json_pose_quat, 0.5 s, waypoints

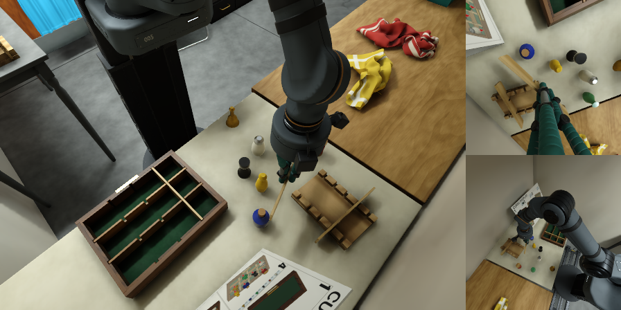R 608 56 115, 1 0 -100, -89 -46 -1, 10. Base. Camera 780 -206 672, -45 30 -84, 59 80 -3
{"arm": {"position": [0.608, 0.056, 0.115], "rotation": [0.004, -0.855, 0.519, -0.002], "gripper": 0.010}, "base": [0.000, 0.000, 0.000]}

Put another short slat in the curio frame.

{"arm": {"position": [0.540, -0.073, 0.130], "rotation": [0.001, -0.971, 0.240, 0.002], "gripper": 0.000}}
